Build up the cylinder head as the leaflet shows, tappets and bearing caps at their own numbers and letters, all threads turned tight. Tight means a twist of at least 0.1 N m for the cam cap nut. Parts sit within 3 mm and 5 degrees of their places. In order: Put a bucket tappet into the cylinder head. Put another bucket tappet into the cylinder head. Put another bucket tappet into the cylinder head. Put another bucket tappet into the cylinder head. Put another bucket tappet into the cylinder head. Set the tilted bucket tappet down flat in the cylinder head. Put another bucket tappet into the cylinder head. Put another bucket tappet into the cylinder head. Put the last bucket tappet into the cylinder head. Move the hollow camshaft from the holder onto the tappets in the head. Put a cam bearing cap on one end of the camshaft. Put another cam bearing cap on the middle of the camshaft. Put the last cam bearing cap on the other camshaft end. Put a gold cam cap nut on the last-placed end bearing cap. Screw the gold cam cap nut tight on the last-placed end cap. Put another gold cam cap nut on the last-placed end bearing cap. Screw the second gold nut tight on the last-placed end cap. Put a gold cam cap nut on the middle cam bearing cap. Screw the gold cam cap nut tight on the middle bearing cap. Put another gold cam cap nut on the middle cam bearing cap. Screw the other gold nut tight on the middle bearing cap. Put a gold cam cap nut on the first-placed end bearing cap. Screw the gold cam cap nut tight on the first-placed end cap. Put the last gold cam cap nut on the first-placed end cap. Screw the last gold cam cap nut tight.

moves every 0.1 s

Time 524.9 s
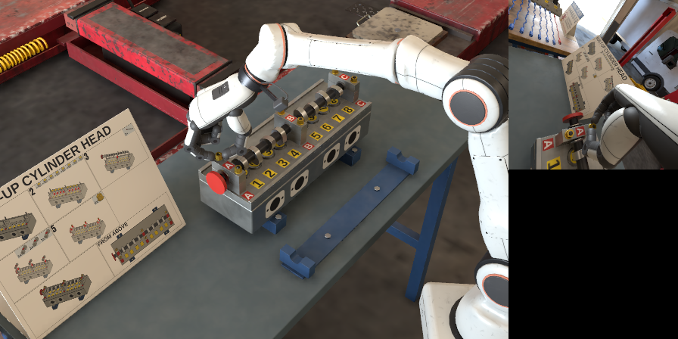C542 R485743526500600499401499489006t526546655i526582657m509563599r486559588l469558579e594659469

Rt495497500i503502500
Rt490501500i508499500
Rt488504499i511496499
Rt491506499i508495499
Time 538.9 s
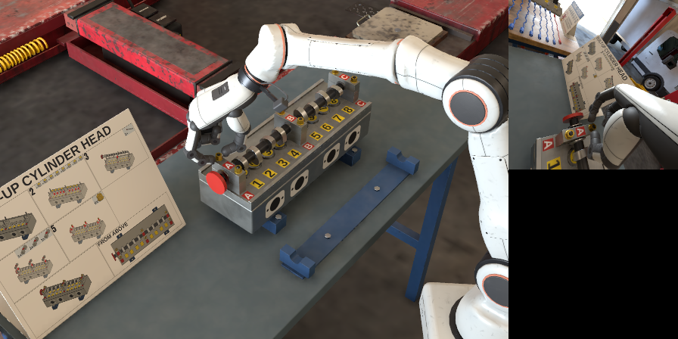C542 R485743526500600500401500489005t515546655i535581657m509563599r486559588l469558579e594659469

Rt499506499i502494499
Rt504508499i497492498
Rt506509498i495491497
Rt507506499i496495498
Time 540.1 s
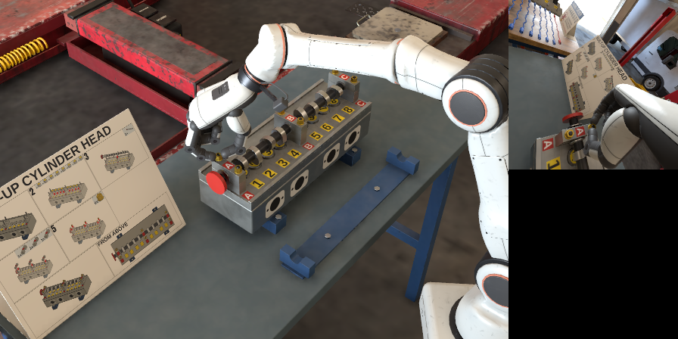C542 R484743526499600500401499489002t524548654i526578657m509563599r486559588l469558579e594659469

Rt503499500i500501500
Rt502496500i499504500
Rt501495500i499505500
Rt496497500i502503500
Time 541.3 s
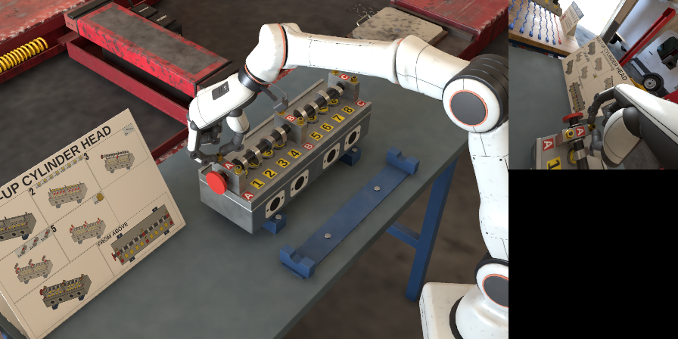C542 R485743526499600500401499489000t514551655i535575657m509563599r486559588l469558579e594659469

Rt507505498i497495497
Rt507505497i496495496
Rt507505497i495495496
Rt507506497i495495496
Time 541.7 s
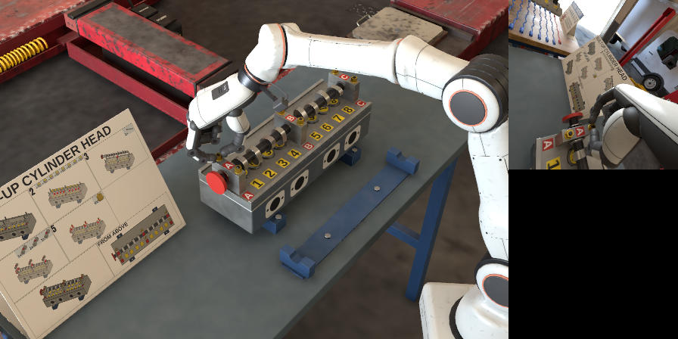C542 R484743526499600500401499489000t519549655i531578658m509563599r486559588l469558579e594659469

Rt508506497i496494496
Rt508507496i497494496
Rt507507496
Rt503500499i499500499
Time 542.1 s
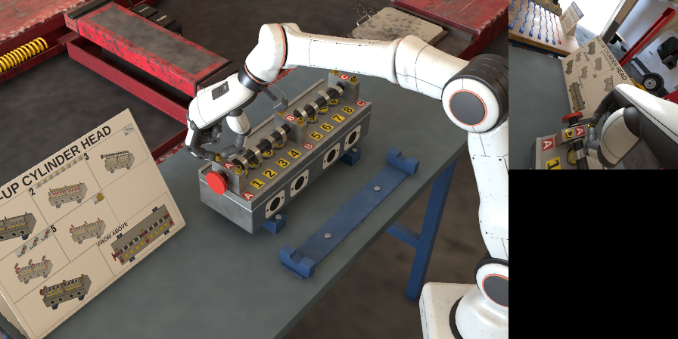C542 R484743527499600500401499489001t525548654i526579657m509563599r486559588l469558579e594659469

Rt502497500i500503500
Rt501495500i499505500
Rt499496500i501504500
Rt493499500i505501500
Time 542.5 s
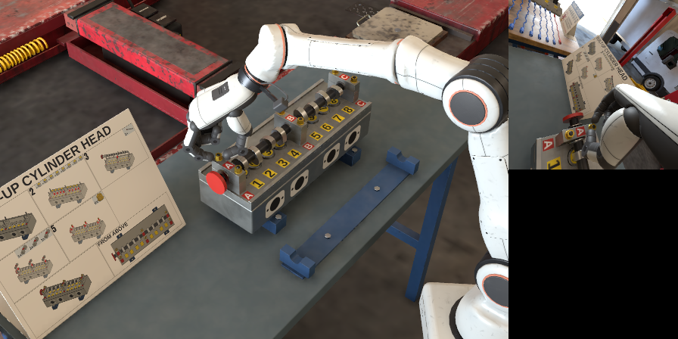C542 R485743526500600500401500489009t525544654i527584657m509563599r486559588l469558579e594659469

Rt489502500i510497500
Rt488505500i511495500
Rt493506499i506495499
Rt500507499i500494498
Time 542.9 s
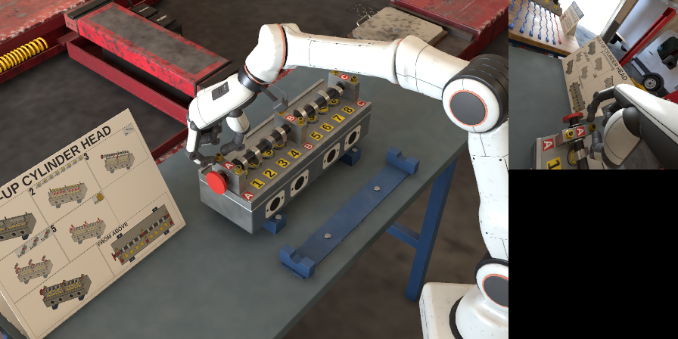C542 R485743526500600500401500489001t512548654i538579657m509563599r486559588l469558579e594659469

Rt505508498i496492497
Rt506508498i495492497
Rt506505499i496494498
Rt506505498
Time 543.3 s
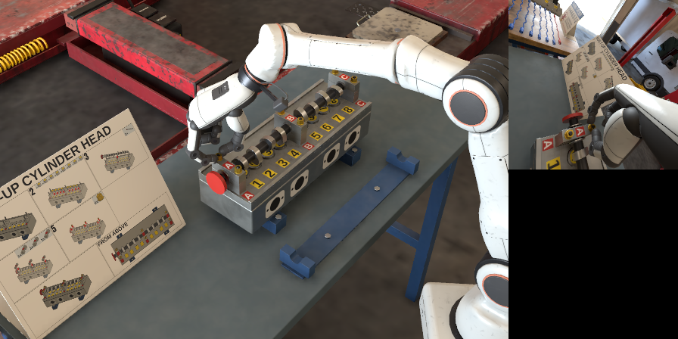C542 R484743526499600500401499489000t514552654i535575657m509563599r486559588l469558579e594659469

Rt507505498i496495497
Rt508505497i495495496
Rt509505497i495495496
Rt509505497i496494496
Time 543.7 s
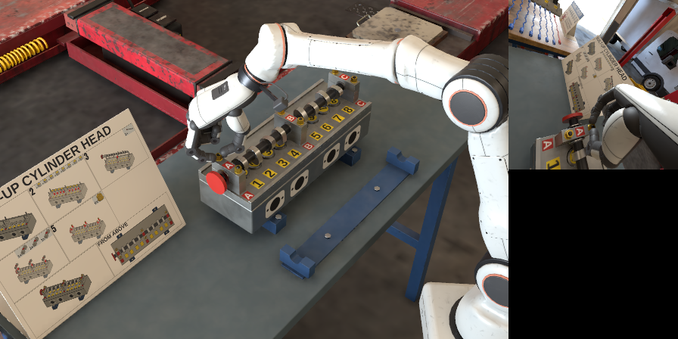C542 R484743527499600500401499489000t520549655i530578658m509563599r486559588l469558579e594659469

Ri496494496
Rt506507497
Rt505507497
R501500499t502498500i500501500
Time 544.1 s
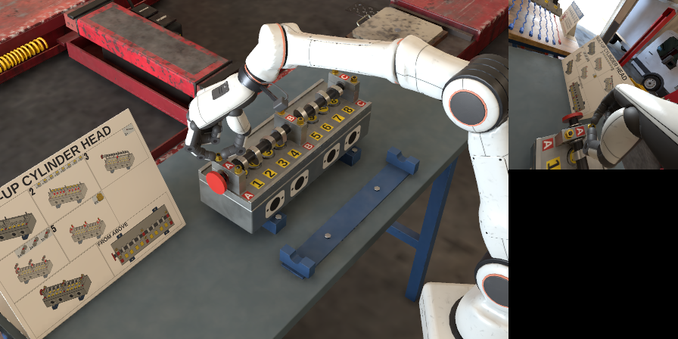C542 R485743527499600500401499489001t525549654i526579657m509563599r486559588l469558579e594659469

Rt501495500i500505500
Rt500495500
Rt495497500i503503500
Rt490501500i508499500
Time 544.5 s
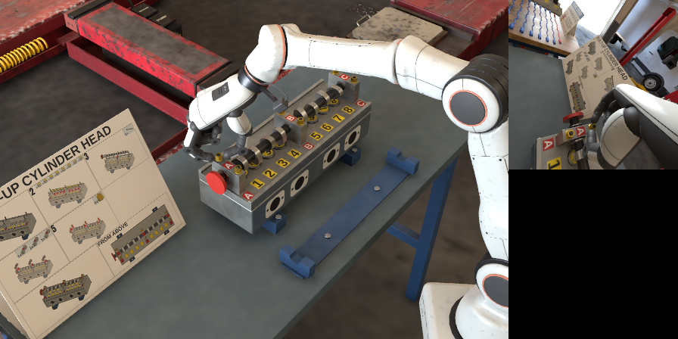C542 R485744526500600500401500489008t523544654i528583657m509563599r486559588l469558579e594659469

Rt488504500i511496500
Rt491506500i508494499
Rt497506500i502494499
Rt503508499i497493498
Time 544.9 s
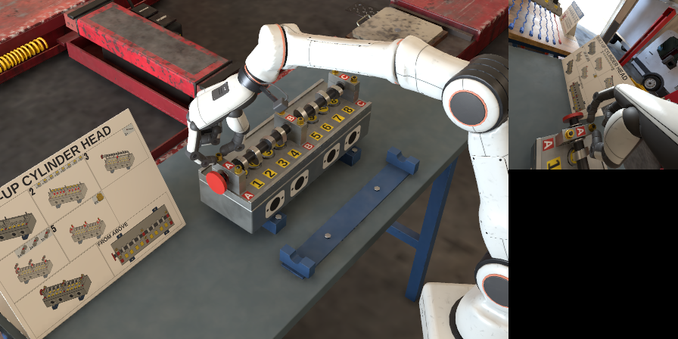C542 R485743526500600500401500489000t512551654i537576657m509563599r486559588l469558579e594659469

Rt506509498i495492497
Rt507506498
hold
Rt507505497i496494497
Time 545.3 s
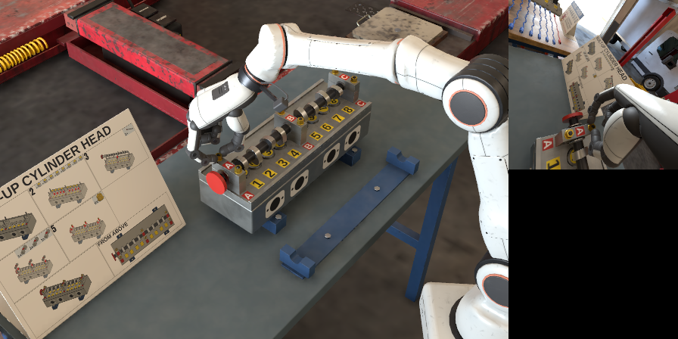C542 R484743527499600500401499489000t515551655i535576657m509563599r486559588l469558579e594659469

Rt507505497i495495497
Rt507506496i495495496
Rt508506496i496495496
Rt508506496i497494496
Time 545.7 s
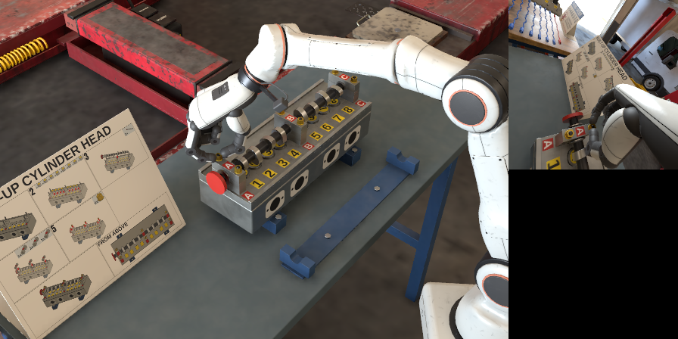C542 R484743526499600500401499489000t520549655i530578657m509563599r486559588l469558579e594659469

Ri497494497
Rt506507497
Rt503500500i499501500
Rt502497500i500504500
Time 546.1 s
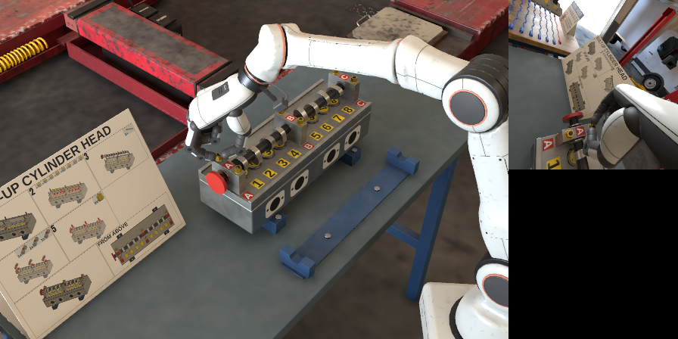C542 R485743526500600500401499489002t526548655i526579658m509563599r486559588l469558579e594659469

Rt501495500i500505500
Rt498496500i502503500
Rt492499500i506500500
Rt488503500i510497500
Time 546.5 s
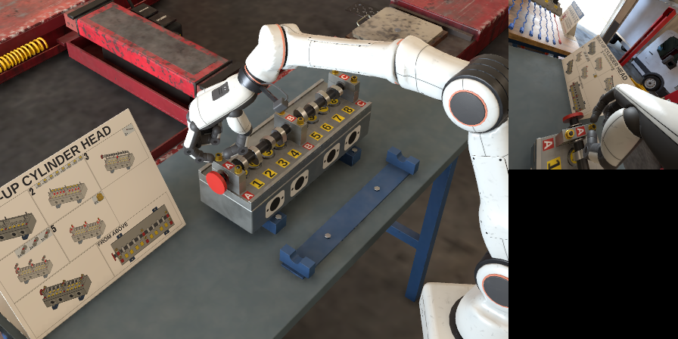C542 R485744526500600500401500489008t520544655i531583658m509563599r486559588l469558579e594659469

Rt489505499i510495499
Rt494506499i505495499
Rt501507499i499494498
Rt505509499i495492498
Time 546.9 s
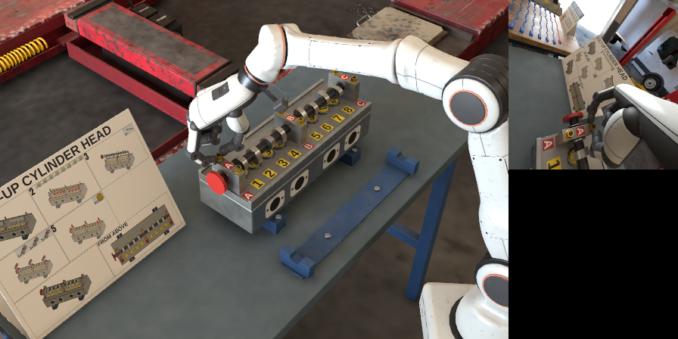C542 R485743526500600500401500489000t513551654i537576656m509563599r486559588l469558579e594659469

Rt506508498i495492497
Rt506505499i496495498
Rt507505498
Rt507505497i496495496
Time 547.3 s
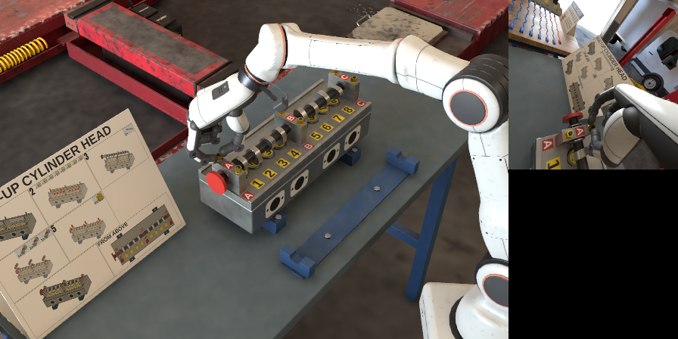C542 R484743527499600500401499489000t516551655i534576658m509563599r486559588l469558579e594659469

Rt508505497i496495496
Rt508506497i496495496
Rt508506497i496494496
Rt507506497i496494496
